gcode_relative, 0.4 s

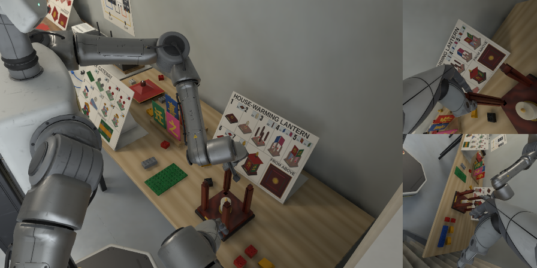R 289 -432 333, 42 -31 -85, 37 92 -15, 104, tips 9 -10 133, 25 112 135, 7 113 135, -11 113 131. L 556 -110 195, -5 37 -93, -99 -15 0, 7, tips 16 -34 134, 17 -65 135, 7 -49 67, -11 -46 60. Base. Camera 61 -699 1031, 40 63 -67, 85 -53 1

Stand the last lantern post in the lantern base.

T2 G91 G1 X-1.3 Y0.6 Z-4.1 A0.2 B-0.6 C0.5 S0.0
